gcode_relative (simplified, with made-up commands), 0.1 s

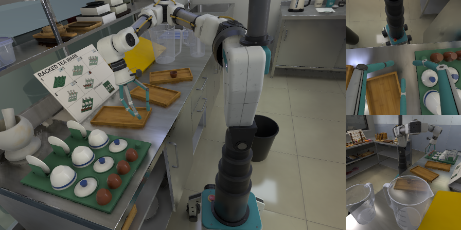R 408 -95 958, -26 17 -95, 74 67 -9, 62, tips 0 -38 200, 33 19 200, -33 18 200. Base. Camera 147 618 1475, 13 -80 -59, -99 -10 -9

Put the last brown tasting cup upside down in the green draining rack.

G91 G1 X-2.4 Y-27.7 Z1.1 A1.2 B1.2 C-3.3 S62.9
